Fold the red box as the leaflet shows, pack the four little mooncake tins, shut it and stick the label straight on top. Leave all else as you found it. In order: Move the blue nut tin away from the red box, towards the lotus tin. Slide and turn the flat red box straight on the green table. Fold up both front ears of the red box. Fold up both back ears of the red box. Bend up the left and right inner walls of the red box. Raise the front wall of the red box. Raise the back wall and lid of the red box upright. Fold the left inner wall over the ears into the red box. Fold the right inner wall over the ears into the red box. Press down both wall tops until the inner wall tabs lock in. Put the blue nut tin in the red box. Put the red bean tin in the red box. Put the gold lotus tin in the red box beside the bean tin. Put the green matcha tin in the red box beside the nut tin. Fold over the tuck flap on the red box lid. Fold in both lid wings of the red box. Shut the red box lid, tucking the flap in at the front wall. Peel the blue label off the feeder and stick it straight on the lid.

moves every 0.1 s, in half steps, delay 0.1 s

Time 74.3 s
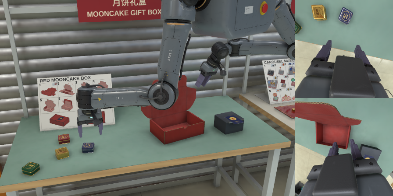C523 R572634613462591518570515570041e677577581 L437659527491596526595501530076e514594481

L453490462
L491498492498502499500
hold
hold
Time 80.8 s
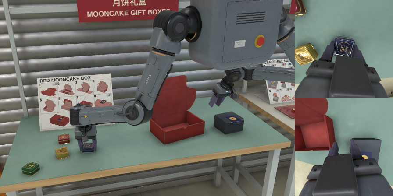C523 R593662613468591527584515552041e688605557 L429695556499597522600500501058e494619499

L499500502500500500490
L499484502500500500490
L503440502
L505408503500498500500e479492498
L523424508500496500500e454472450
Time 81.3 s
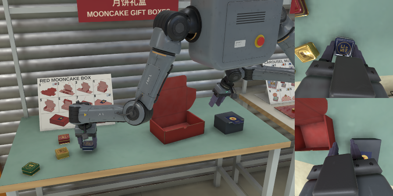C523 R593662613468591527584515552041e688605557 L429689556499597523600501501057e494619500

L546452511499496497500e456464425
L568472513499496497500e472470434
L592482524501492498500e486476441
L614488534501488498500e491478448
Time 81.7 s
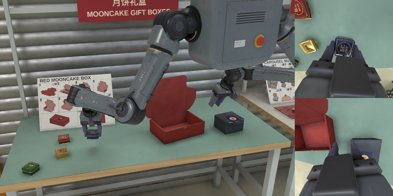C523 R593663613467591527584515552041e688605557 L438677558498598522600501504057e486613488

L623490535501488498500e483474460
L623490535501488498500e472472474
L621490534501488498500e464474493
L623488535501488498500e461480515
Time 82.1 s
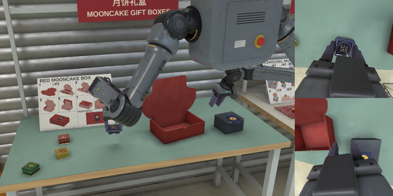C523 R593662613468591527584515552041e688606557 L464674566496598522599501514057e483608479

L622488537501488498500e463488538
L619490538501488498500e468500560
L617492541501488498500e480512585
L610494548499488497500e492520607
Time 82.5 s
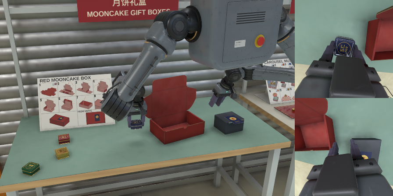C523 R593663613468591527584515552041e688606557 L491672574494597522597501523057e475606487

L593496552499490497500e496514615
L577498553500490500500e482492625
L571498552500490500500e471468642
L572498557498490499500e483456654
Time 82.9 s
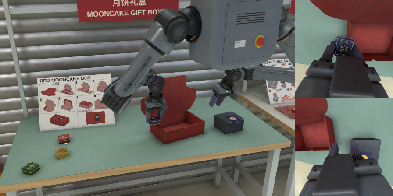C523 R593662613468591527584515551041e688606557 L512671585493597522595500531057e472608511

L578500563498490499500e508458656
L586500569498490499500e537460651
L593500573500488500500e562466639
L595504574500488500500e575462626
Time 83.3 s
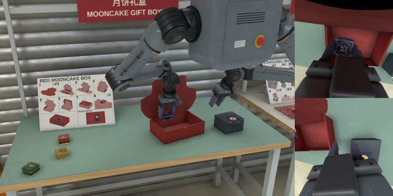C523 R593663613468591527584515551041e688606557 L529671599491597521592500538057e474599545

L588508570500488500500e577460608
L556506546e552474563
L521502516e518492519
hold
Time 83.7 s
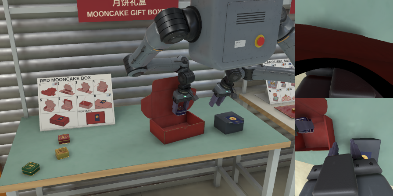C523 R593662614468591527584515552041e688605557 L547672614489597520589501546057e489591568

hold
L503540502
L506580502
L504586498
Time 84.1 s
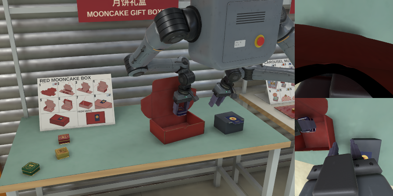C523 R593662613468591527584515552041e688605557 L547676614489597520589500546057e490592567

L501572498e508516491
L500554500e506508494
L500536500e505506496
L501520498
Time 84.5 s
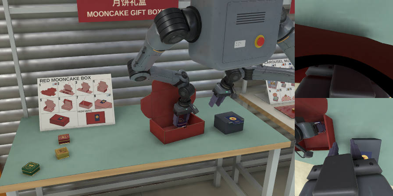C523 R593662613468591527584515551041e688606557 L547692614489597520589501545057e493597565

hold
hold
hold
L498502499500500500519
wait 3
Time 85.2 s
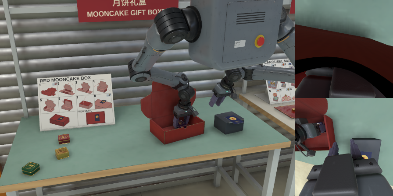C523 R593662613468591527584515552041e688606557 L548694614489597520589500545057e494597565

hold
L500500500
hold
hold
L500472500
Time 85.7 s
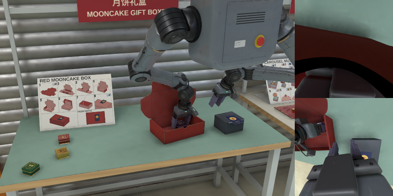C523 R593662613468591527584515552041e688606557 L547694614489597520589500545076e493597565

L500424500
L494396498e476476511
L485400490e472470510
L461428472500502500500e452464500
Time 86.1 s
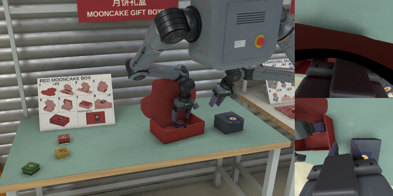C523 R593663613467591527584515552041e688606557 L547681613490597520589500545076e490594566

L431466448e424464477
L410492429501502503500e409476445
L406500424502504501500e407482422
L410500426502504501500e409480409
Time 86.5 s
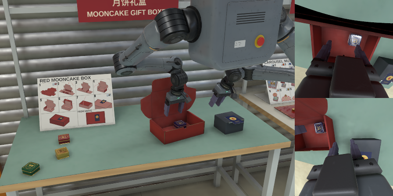C523 R593662613467591527584515552041e688606557 L534671603490597521590500544076e475588560

L407500427502504501500e417482393
L407500430502504501500e421472383
L405502433502504501500e429460382
L400504448503504502500e440448387
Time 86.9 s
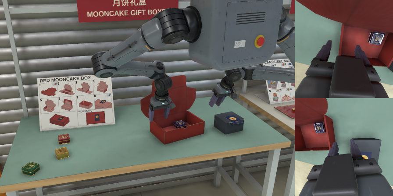C523 R593662613467591527584515552041e688606557 L513671587490597523591500541076e456583537

L394506464
L389506480503502499500
L385508494503504499500
L383510500502504501500
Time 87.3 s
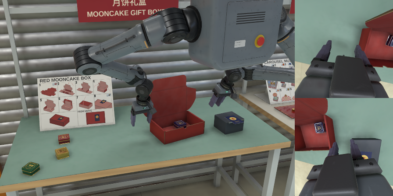C523 R593662613467591527584515552041e688605557 L490672578490596525592500539076e445571513

L382510501503504502500
L382508501
L381508499502504501500e494472477
L382510501
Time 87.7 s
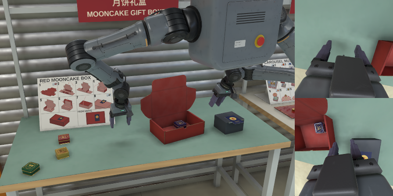C523 R593663613467591527584515552041e688605557 L464674578489596527593500537076e443564502

L382510501502502501500
L384510498503504502500
L383510500
L383510500503502499500
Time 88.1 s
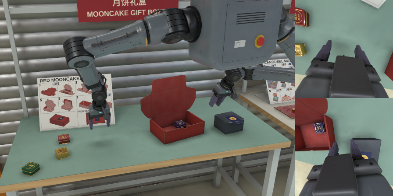C523 R593662613467591527584515552041e688606557 L437676578489595529594500534076e443561500

L384508502503504499500
L381508499e500508536
L383510500503502502500e500514550
L394520502503502502500e509528556
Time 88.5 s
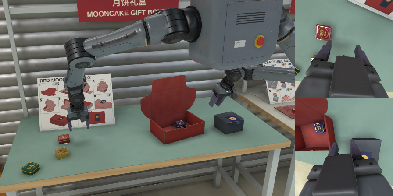C523 R593662613468591527584515552041e688606557 L411678577491595531595499531076e443563505

L416542500501502503500
L448542499
L478522500
L494506498
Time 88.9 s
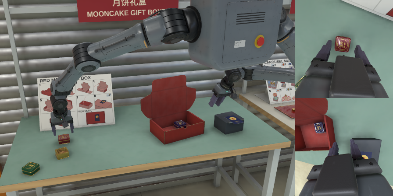C523 R593662613468591527584515552041e688606557 L392685578490594533596499530076e446571519

hold
hold
hold
L503522499500498500508
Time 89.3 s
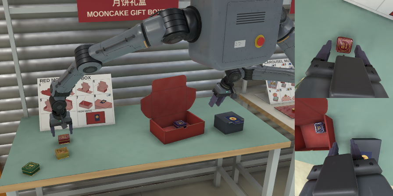C523 R593662613468591527584515552041e688606557 L392686578490594532595500530076e446572520

L504544498500496500500
L507546500
L504534501
L499516502
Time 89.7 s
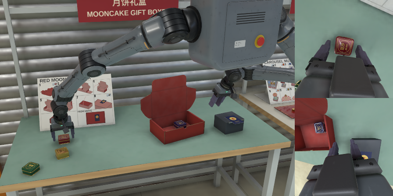C523 R593662613468591527584515552041e688606557 L393693578490594532595500532084e450578524

L498504499
L498500499
hold
hold
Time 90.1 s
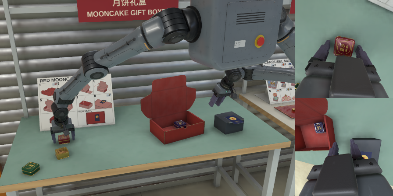C523 R593662613468591527584515552041e688606557 L392695578489594532595500532084e451580525

hold
L500500500500500500460
L500500500500500500460
L500500500500500500460
hold
L500500500500500500460
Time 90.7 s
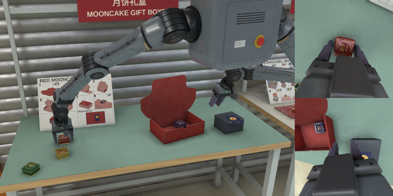C523 R593662613468591527584515552041e688606557 L392695578489594532595500532063e451580526

L500500500500500500460
L500500500500500500490
L500500500500500500490
L501474498500500500490
L503424499
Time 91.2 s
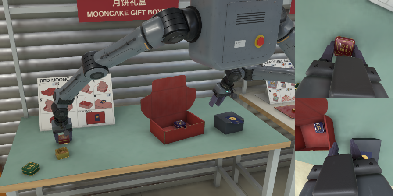C523 R593662613468591527584515552041e688606557 L393695578489594532595500531058e451580525

L519404500
L552424501501498498500
L590456502501498498500
L613480503500498500500
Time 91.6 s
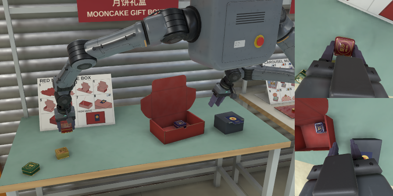C523 R593663613467591527584515552041e688606557 L400678578489594532594500533058e443566510

L620490503500498500500
L623494502501496498500
L624494500
L626492501501498498500
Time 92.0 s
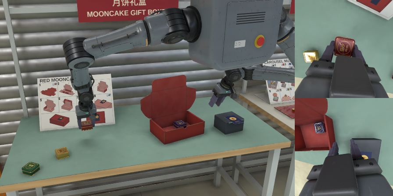C523 R593662613468591527584515552041e688606557 L427675578488594532594500535058e443562499

L623492502500496500500
L623494502
L624494500499498497500e502512516
L621492501501496498500
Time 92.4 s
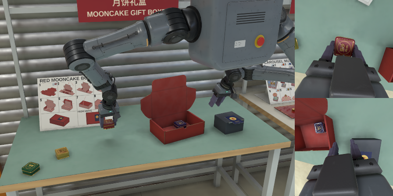C523 R593662613468591527584515552041e688606557 L455674578487594532593500537058e444563497

L620492503500496500500
L624494500
L623494502500498500500
L620494507500496500500e518550564
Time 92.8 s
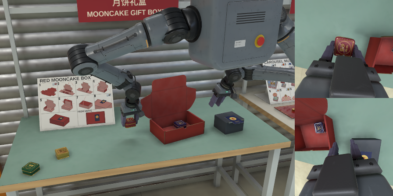C523 R593663613468591527584515552041e688605557 L482672578486594531592500540058e445569503

L615494518500496500500e527558582
L606496539500496500500e542566597
L599498558498496499500e558570608
L592500575498496499500e573566615
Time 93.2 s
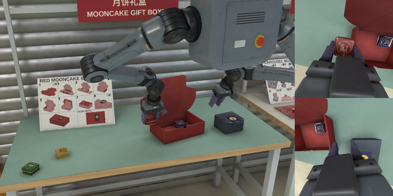C523 R593662613468591527584515551041e688606557 L507671584486594531591500543058e451582520

L585502582500496500500e581554610
L580508582500496500500e582542597
L561508560
L528504526
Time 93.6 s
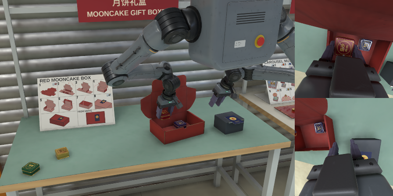C523 R593662613468591527584515551041e688606557 L525672602485594530589500545058e468594544

hold
hold
hold
L500540500500498500500
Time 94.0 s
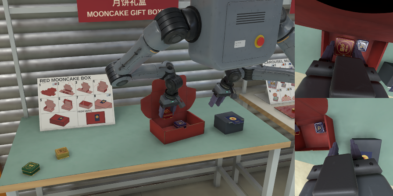C523 R593662613467591527584515552041e688606557 L527672603485594530589500545058e472595547

L498580499e498506489
L498586496e498500496
L498572499e503500502
L499554502
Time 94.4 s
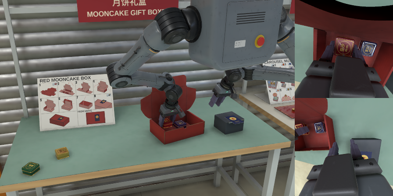C523 R593662613468591527584515552041e688606557 L527688603484594530589500546058e472596546

L500536500
L498518499
hold
L500500500
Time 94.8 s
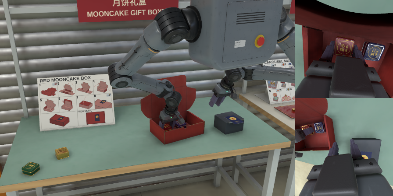C523 R593662613468591527584515552041e688606557 L527694603485594530589500546058e473597546

hold
hold
hold
L500500500500500500519
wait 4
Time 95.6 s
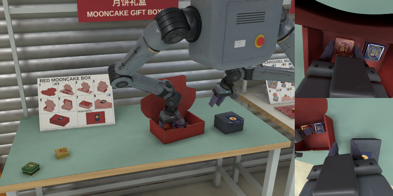C523 R593662613468591527584515552041e688606557 L527694603484594530589500546067e473597546

hold
L500472500
L500422500e487494491
L494398494e485492490
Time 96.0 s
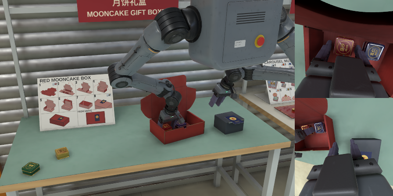C523 R593663613468591527584515552041e688606557 L527692603485594530589500546077e473597546

L484402487e487494491
L464428464
L438466438497500501500
L420494418496498499500
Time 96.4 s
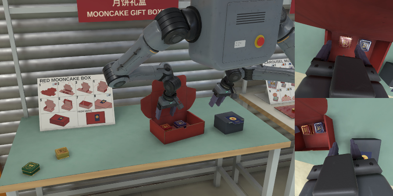C523 R593662613468591527584515552041e688606557 L523672599485594531589499546077e468595542

L413502414e426448394
L407502422498500499500e431432390
L403504433497500498500
L398506445
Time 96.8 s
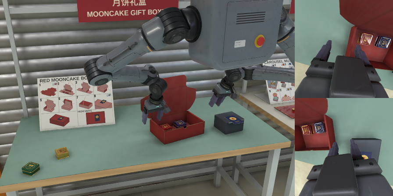C523 R593662613467591527584515552041e688605557 L504671581485595528589500546077e452584520

L393508456498500499500
L388510460497500498500
L385510463
L386510466498498499500
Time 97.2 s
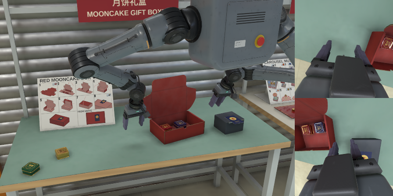C523 R593663613467591527584515552041e688606557 L480673571486596526589500547077e445570499

L387510464498498499500
L387510464497500498500
L385510463
L384510465498498499500
